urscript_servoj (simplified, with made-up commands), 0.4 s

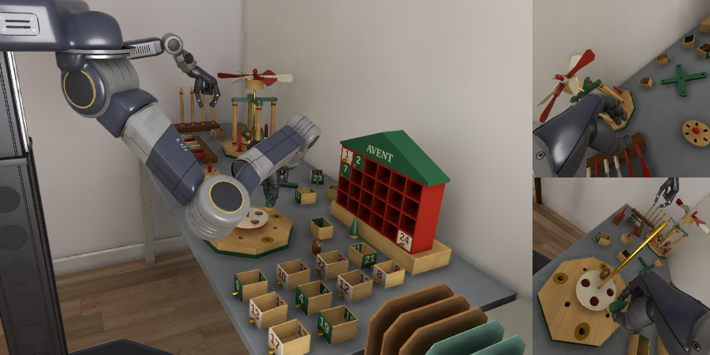R joints 45 53 -71 85 82 -82 -56, 471 -122 122, -2 1 -100, 7 100 1, 7, tips 15 31 124, 15 62 125, 7 44 66, -10 41 59, -21 41 53. L joints 87 85 -81 93 82 -62 6, 485 450 254, 0 0 -100, -100 0 0, 26, tips 15 -26 125, 24 -67 125, 7 -67 125, -10 -40 66, -21 -39 59. Torso joints 581. Base. Camera 23 -1005 568, 41 83 -37, 90 -43 4
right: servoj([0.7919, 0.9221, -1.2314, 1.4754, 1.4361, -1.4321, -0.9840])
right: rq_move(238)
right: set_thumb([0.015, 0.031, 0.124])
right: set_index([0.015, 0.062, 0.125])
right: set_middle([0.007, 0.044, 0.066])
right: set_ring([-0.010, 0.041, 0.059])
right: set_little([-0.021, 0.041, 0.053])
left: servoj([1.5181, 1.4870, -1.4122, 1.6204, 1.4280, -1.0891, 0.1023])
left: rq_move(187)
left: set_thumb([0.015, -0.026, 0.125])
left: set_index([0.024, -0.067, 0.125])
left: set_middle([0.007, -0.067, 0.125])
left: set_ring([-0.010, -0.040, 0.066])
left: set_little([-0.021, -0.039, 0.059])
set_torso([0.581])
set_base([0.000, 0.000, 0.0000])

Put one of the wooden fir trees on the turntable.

right: servoj([0.6932, 0.8588, -1.2712, 1.4694, 1.3491, -1.3179, -0.9044])
right: rq_move(255)
right: set_thumb([0.016, 0.038, 0.123])
right: set_index([0.016, 0.055, 0.124])
right: set_ring([-0.010, 0.041, 0.060])
left: servoj([1.5189, 1.4856, -1.4135, 1.6222, 1.4264, -1.0878, 0.1032])
left: set_index([0.024, -0.068, 0.125])
left: set_ring([-0.010, -0.041, 0.065])
set_base([0.000, 0.000, -0.0002])
